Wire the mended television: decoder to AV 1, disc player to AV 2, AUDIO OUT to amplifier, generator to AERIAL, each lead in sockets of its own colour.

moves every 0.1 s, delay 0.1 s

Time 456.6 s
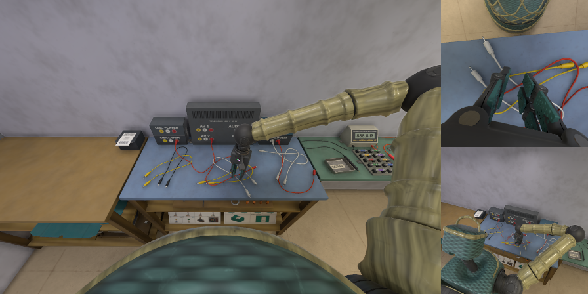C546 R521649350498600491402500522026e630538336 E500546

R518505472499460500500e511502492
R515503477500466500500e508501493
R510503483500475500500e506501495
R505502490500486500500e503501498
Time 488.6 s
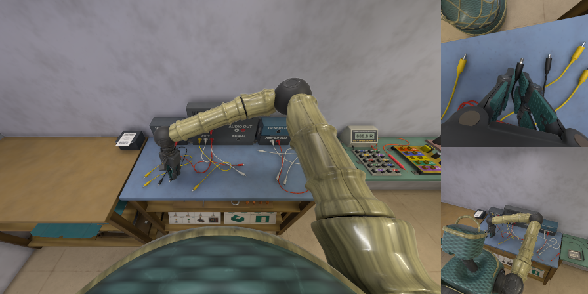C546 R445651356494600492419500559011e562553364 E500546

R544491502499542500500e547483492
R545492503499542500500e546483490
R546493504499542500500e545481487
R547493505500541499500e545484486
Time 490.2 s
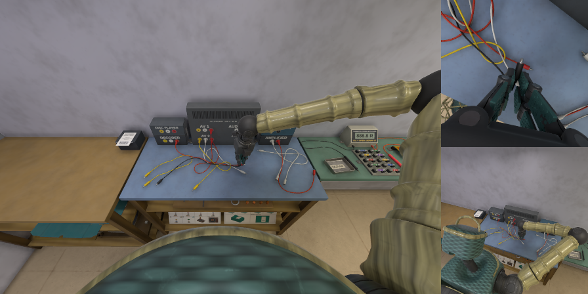C546 R528642373498599511599501511011e634537332 E500546

R509501547501512499500e491503508
R495507554e479507519
R492514550e477509521
R495518537501500500500e483512517
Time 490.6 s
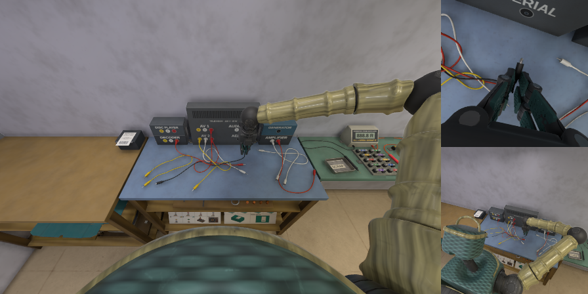C546 R530644391500599511600500500011e631538335 E500546

R497518523e488511512
R498514513e493508507
Re497505503
hold
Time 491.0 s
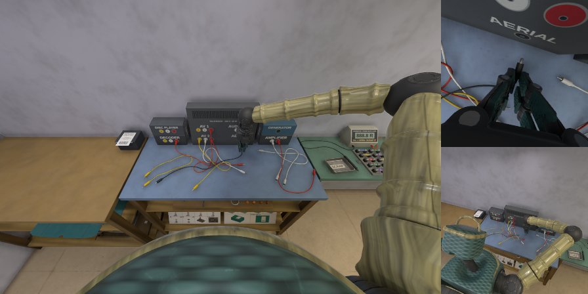C546 R529650401500599512600500500011e625543341 E500546

hold
hold
hold
hold
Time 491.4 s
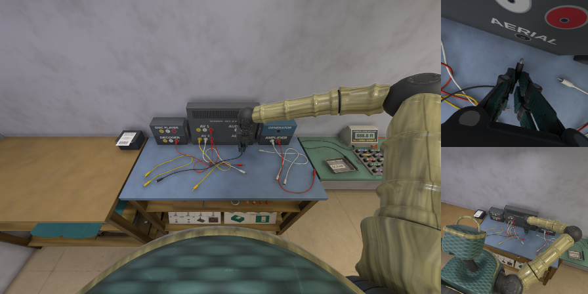C546 R529650401500599512600500500011e625543341 E500546

R499500501
R496500507
R493499512
R493499515
R496499514
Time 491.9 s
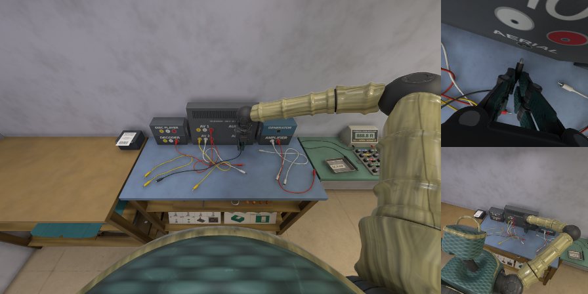C546 R528650404500599512600500500011e623543342 E500546

R499500511
R500500509
R500500507501500500500e500503501
R499499506e500503501
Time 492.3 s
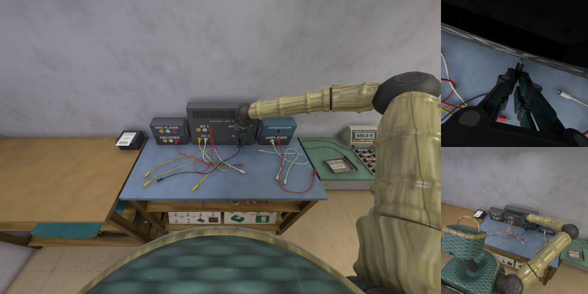C546 R527650409500599512600500500011e621544344 E500546

hold
hold
hold
R500500506502499500500
R500500510
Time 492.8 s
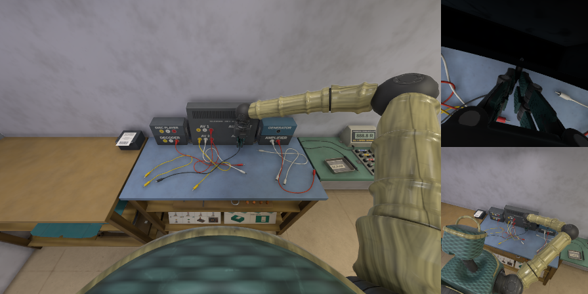C546 R527650410500599512600500500011e620545345 E500546

R499500512502500500500
R499500513503500500500
R499500514
R500500513
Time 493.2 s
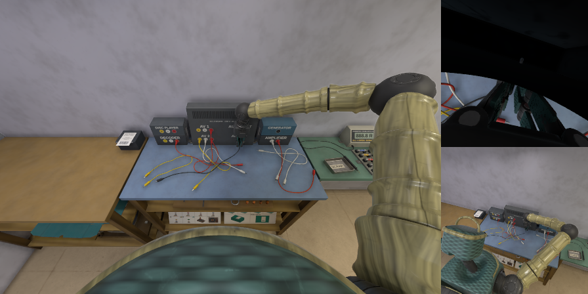C545 R527650412500599512600500500011e619545346 E500546

R500501508503500500500
R500501503502500500500
R500501502e503503499
R500500502501499501500e503504499
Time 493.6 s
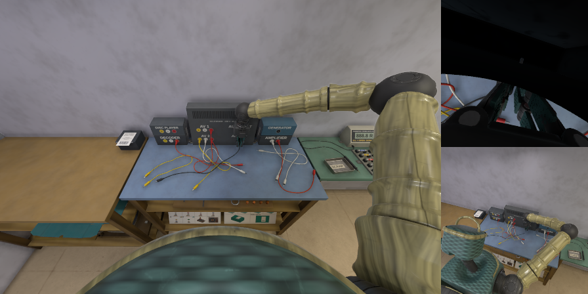C546 R527650411500599512600500500011e619544345 E500546

hold
hold
R499500502501500500515
hold
